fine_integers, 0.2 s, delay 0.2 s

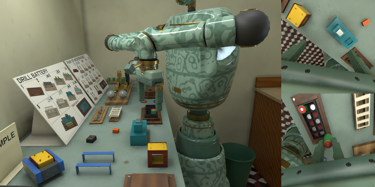R 332 -56 934, 0 0 -100, 84 -55 1, 21. L 449 219 960, 0 0 -100, 0 -100 0, 110. Base. Camera 789 808 1198, -44 -85 -29, -88 47 -3
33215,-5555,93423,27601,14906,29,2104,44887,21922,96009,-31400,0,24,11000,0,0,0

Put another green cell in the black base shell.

30718,807,91723,27284,15620,96,4,44872,21944,96010,-31409,1,9,11000,1,-16,0
